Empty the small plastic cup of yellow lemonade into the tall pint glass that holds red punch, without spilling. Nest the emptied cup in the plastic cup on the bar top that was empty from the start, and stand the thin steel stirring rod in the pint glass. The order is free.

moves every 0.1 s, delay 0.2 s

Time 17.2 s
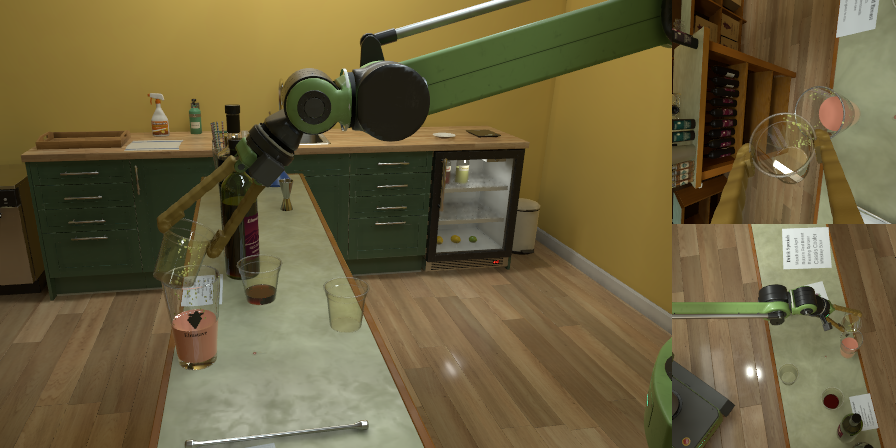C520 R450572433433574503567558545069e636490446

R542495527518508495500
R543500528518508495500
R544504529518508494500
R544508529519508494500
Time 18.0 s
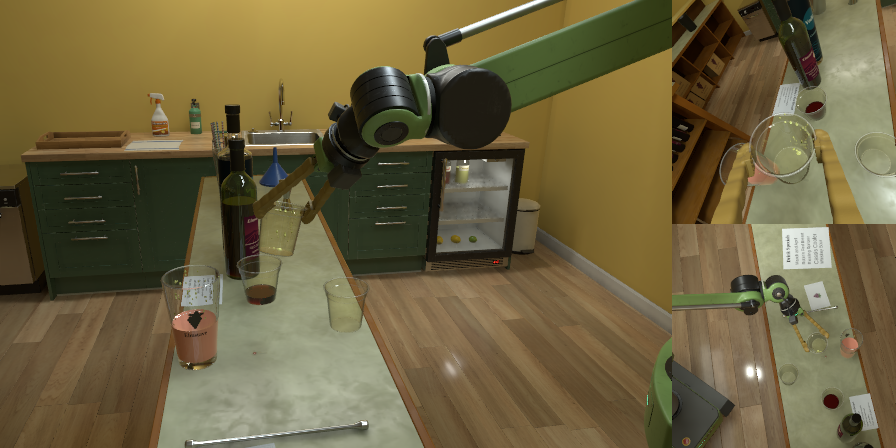C520 R484572456449567554583523551069e654484446

R539528523516507495500
R533530519513506495500
R526528516509505496500
R518522511505504497500
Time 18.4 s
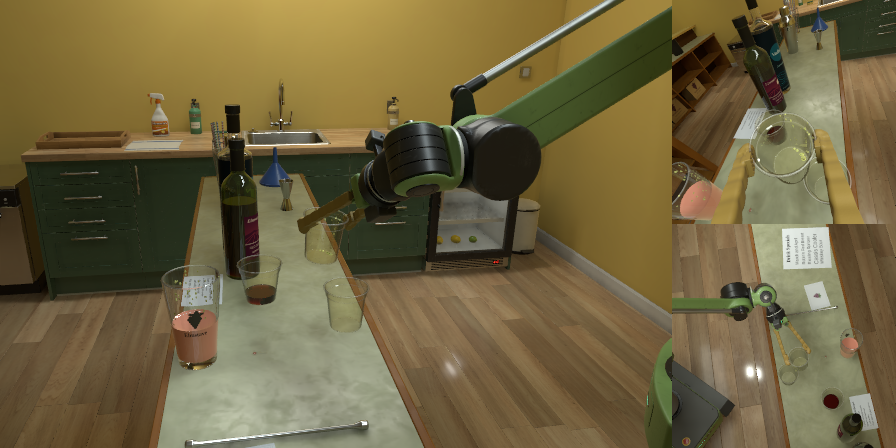C520 R500582467458554573588507546069e653484445

R512515506503502498500
hold
hold
R501499499
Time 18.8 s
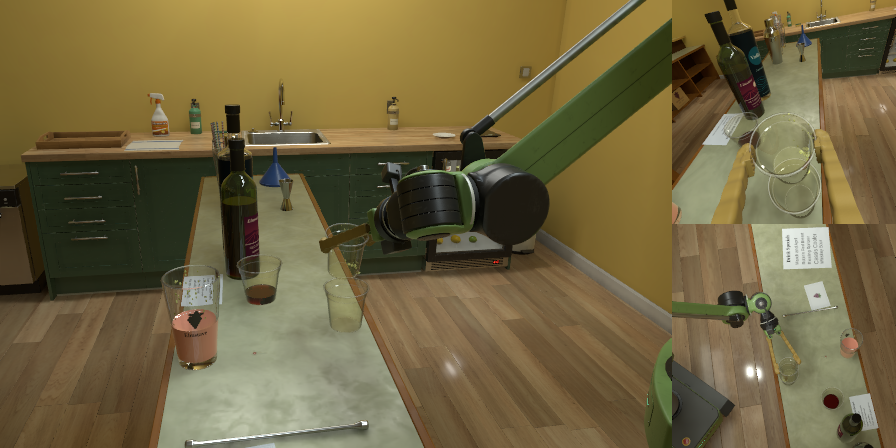C520 R507591471463550578590500543069e650485444

hold
hold
hold
R501500498498500499500
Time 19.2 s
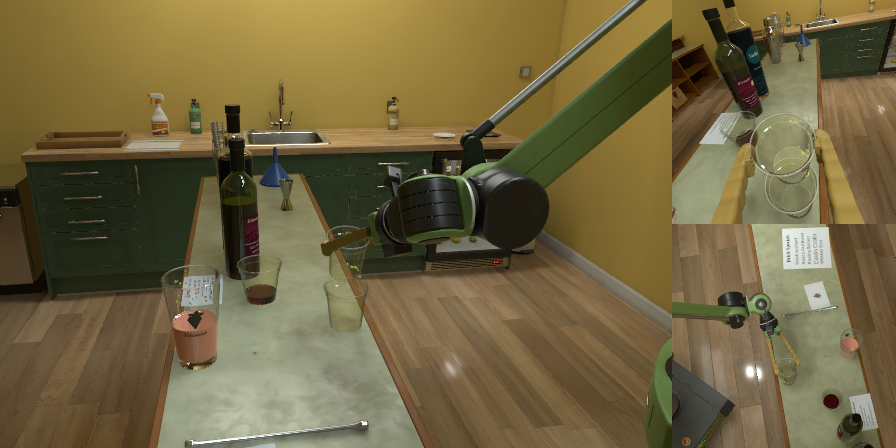C520 R507591471463550578590500543069e649485444

R502501497496500498500
R502502496494500497500
R502503496492500497500
R501507496491500496500
